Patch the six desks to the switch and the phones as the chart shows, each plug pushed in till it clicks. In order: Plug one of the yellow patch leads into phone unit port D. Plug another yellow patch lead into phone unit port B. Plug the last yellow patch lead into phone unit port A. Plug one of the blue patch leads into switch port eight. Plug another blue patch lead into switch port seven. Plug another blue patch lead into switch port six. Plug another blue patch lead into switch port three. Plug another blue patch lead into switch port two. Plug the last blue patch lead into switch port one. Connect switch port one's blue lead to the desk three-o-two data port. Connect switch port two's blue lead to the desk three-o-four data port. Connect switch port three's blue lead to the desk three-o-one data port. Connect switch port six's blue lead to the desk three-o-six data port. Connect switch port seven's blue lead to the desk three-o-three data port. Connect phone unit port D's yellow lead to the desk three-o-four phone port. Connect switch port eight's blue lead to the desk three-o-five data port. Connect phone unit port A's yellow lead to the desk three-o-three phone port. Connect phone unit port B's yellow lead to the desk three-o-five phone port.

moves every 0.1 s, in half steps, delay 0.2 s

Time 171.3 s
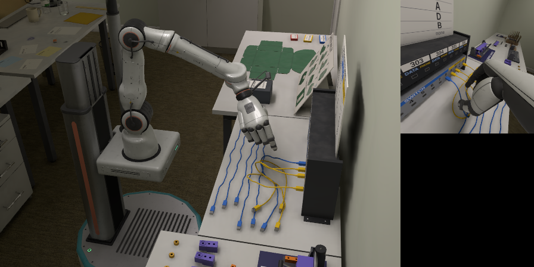C533 R561750614543590496505493400027t521533677i521600679m509562605r486557594l469555584e434657658

R480500561495464511500
R491500563495464511500
R499500561495464511500
R505502563495464511500
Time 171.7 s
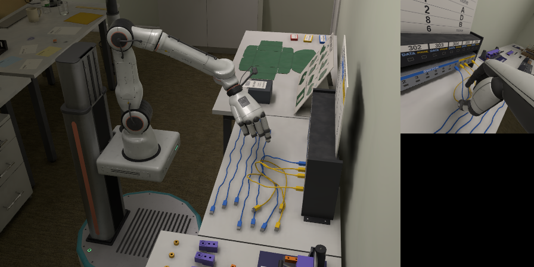C533 R556751627536593502532490406027t521533677i521600679m509562605r486557594l469555584e423657659

R508502562496464510500
R510502563496464510500
R511502561495464508500
R510502563495464508500
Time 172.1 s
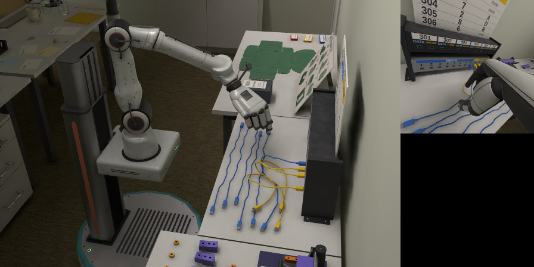C533 R556751641527596506557489418027t521533677i521600679m509562605r486557594l469555584e420657659

R510500563496464510500
R511500564495464511500
R513504562495464511500
R518520561496464510500
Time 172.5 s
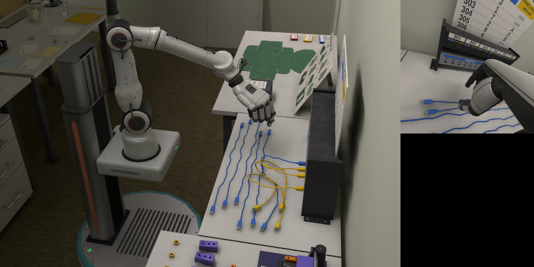C533 R558752655518598507577491437027t521533677i521600679m509562605r486557594l469555584e421657658

R522536559496466510500
R531560553496468510500
R537574542498470506500
R531570529500478504500
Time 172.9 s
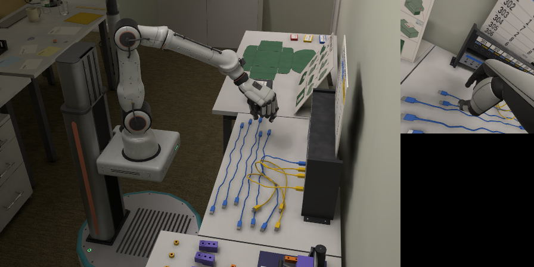C533 R562758668508600505591495459027t521533677i521600679m509562605r486557594l469555584e428657659

R523548517499488502500
R512526508
R504508500501498498500
hold
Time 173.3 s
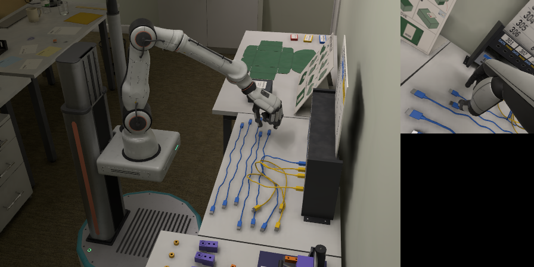C533 R568771674503600504596498473027t521533677i521600679m509562605r486557594l469555584e442658661

hold
R499506502t500505500i500495500
R502514504501502498500t500507500i500493500
R506518506t500507500i500493500
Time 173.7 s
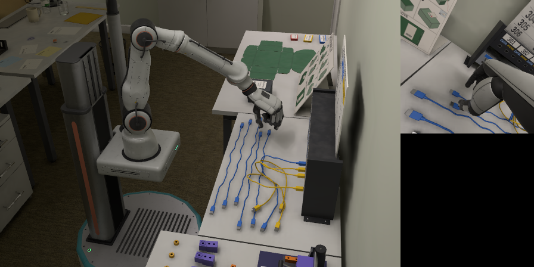C533 R568771674504600504596498473027t521533677i521600679m509562605r486557594l469555584e443658661

R506518506t500506500i500493500
R504518505t500501499i500497499
R501516503t501506498i501492498m500500499r500500499l501500499
R499518502t500502500i500498500m499500500r500500501l501500500
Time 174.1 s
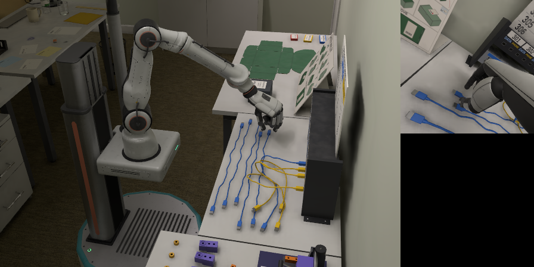C533 R569776676504600505596497472015t521541677i522591679m509562605r486557594l469555584e446659662

R500518500t500504499i500495499m500500499r500500499
R500518500t500509498i501490497m500500496r500501496l500501497
R500514500t500500501i500502500m500500501r499500500l500500501
R499508502r500500501l500500501
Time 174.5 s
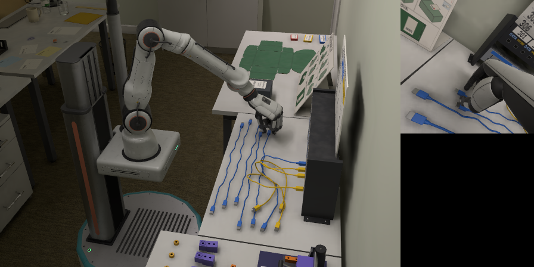C533 R570780676504600505596497472008t522545676i522586677m509562604r486557593l470555584e449660663

Rt500494502i499508502
Ri499503501
R497504498t500493501
Rt500498501i500498500
